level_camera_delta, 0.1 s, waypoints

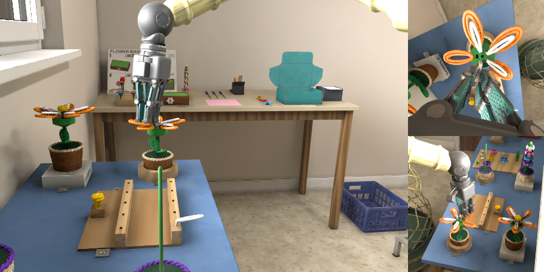R -137 204 902, -9 99 -13, 88 2 -48, 11. Camera 377, 1 27 96, 100 -2 0

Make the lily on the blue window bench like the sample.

R500505500499500500489
